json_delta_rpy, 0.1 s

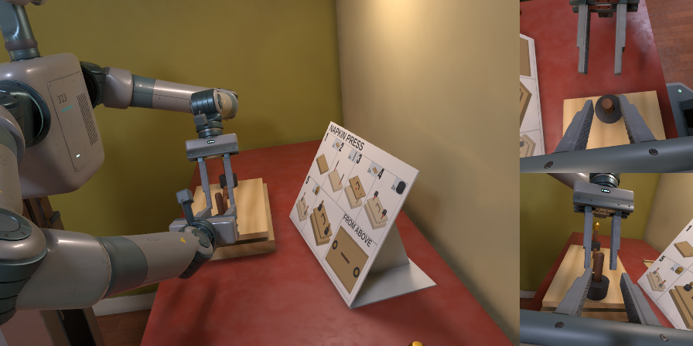R 437 -112 151, 14 97 -21, 99 -14 0, 49. L 432 -45 143, 3 -50 -87, -100 -5 0, 45. Base. Camera 557 -965 565, -2 93 -36, 99 -3 -14

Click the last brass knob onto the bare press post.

{"right": {"position": {"x": 10.1, "y": -9.7, "z": 3.3}, "rotation": {"roll": -0.6, "pitch": 0.2, "yaw": -3.0}, "grip": 0.40}, "left": {"position": {"x": 0.1, "y": 3.7, "z": 2.4}, "rotation": {"roll": -0.7, "pitch": 0.1, "yaw": 0.0}, "grip": 0.41}}
